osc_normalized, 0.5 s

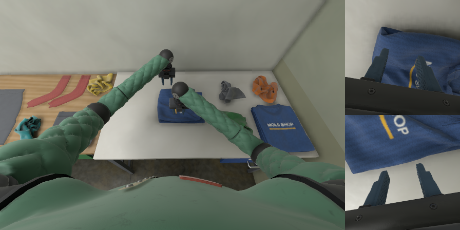R 604 -39 936, 2 0 -100, 0 -100 0, 47. L 851 37 940, -4 0 -100, -1 -100 0, 47. Base. Head 0 58. Camera 134 -1 1674, 52 0 -85, 0 -100 0

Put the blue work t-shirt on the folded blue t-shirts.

[0.132, 0.555, -0.200, 0.005, 0.320, 0.004, 0.01, -0.048, 0.220, -0.217, -0.003, 0.267, -0.002, 0.03, 0.000, 0.000, 0.000, 0.000, 0.000]
